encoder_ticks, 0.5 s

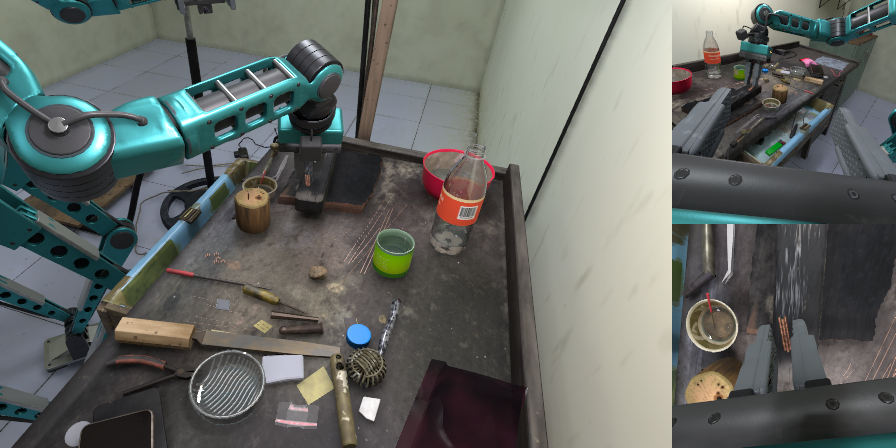R joints 39 46 -31 79 -109 85 -53, 523 -320 79, 15 33 -93, 91 -41 0, 18. L joints 41 30 -25 74 125 -87 99, 491 113 247, -15 -99 -7, -99 16 -7, 94. Torso joints 134. Camera 241 -877 466, 41 66 -63, 87 -48 7
2496,2568,1691,2941,808,3017,1445,18,2510,2389,1761,2887,3467,1057,3177,94,134

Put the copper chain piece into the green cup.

2489,2564,1688,2931,805,3004,1436,18,2510,2389,1761,2887,3467,1057,3177,94,134
